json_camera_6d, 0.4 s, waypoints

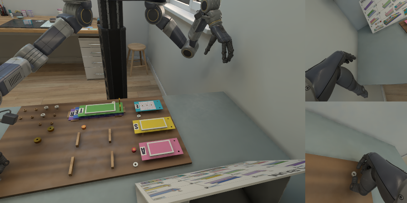R -453 224 451, 6 80 60, -18 60 -78, 13, tips 17 27 106, 17 67 107, 6 43 74, -10 40 66, -21 39 60. L 308 -223 774, -5 80 59, -56 -52 65, 96, tips 15 12 123, 21 -106 124, 4 -106 125, -13 -107 122, -28 -104 102. Base. Camera 1311, 8 -78 -62
{"right": {"position": [-0.453, 0.224, 0.451], "rotation": [0.982, 0.060, -0.177, -0.177, 0.602, -0.779], "gripper": 0.013, "thumb": [0.017, 0.027, 0.106], "index": [0.017, 0.067, 0.107], "middle": [0.006, 0.043, 0.074], "ring": [-0.010, 0.040, 0.066], "little": [-0.021, 0.039, 0.060]}, "left": {"position": [0.308, -0.223, 0.774], "rotation": [-0.829, 0.298, -0.474, -0.557, -0.517, 0.650], "gripper": 0.096, "thumb": [0.015, 0.012, 0.123], "index": [0.021, -0.106, 0.124], "middle": [0.004, -0.106, 0.125], "ring": [-0.013, -0.107, 0.122], "little": [-0.028, -0.104, 0.102]}, "base": [0.000, 0.000, 0.000]}

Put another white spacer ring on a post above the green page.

{"right": {"position": [-0.453, 0.238, 0.461], "rotation": [0.982, 0.060, -0.176, -0.176, 0.603, -0.778], "gripper": 0.013, "thumb": [0.017, 0.027, 0.106], "index": [0.017, 0.067, 0.107], "middle": [0.006, 0.044, 0.074], "ring": [-0.010, 0.040, 0.067], "little": [-0.021, 0.039, 0.059]}, "left": {"position": [0.309, -0.223, 0.773], "rotation": [-0.829, 0.297, -0.474, -0.557, -0.518, 0.649], "gripper": 0.096, "thumb": [0.015, 0.012, 0.123], "index": [0.021, -0.106, 0.124], "middle": [0.004, -0.106, 0.125], "ring": [-0.013, -0.107, 0.122], "little": [-0.028, -0.104, 0.102]}, "base": [0.000, 0.000, 0.000]}
